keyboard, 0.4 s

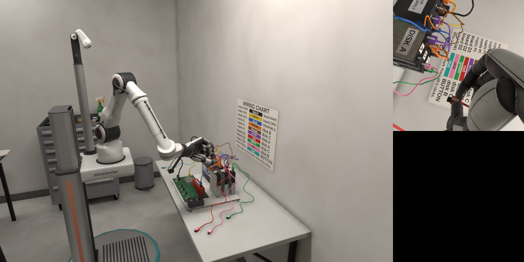R 102 527 1198, 93 37 -7, 11 -8 99, 0, tips 25 50 155, 26 79 157, 9 64 89, -15 61 79, -31 59 72. Base. Camera 814, 0 29 96, 100 1 0

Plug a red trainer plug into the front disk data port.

> d12 f45 w14 k3 q17 l3 x1
